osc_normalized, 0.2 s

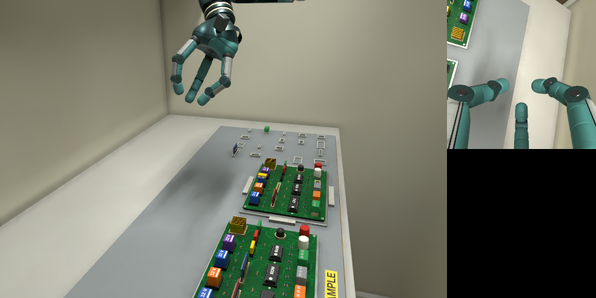R 551 335 237, 6 57 -82, 97 15 18, 35, tips 0 -28 153, 21 12 153, -21 12 153. Base. Camera 77 787 388, 60 -70 -38, -76 -65 0

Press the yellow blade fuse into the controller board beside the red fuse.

[-0.040, 0.022, 0.032, 0.115, 0.235, -0.269, 0.63, 0.000, 0.049, 0.005, 0.011, 0.011, 0.011, -0.007, 0.009, 0.011, 0.000, 0.000, 0.000]
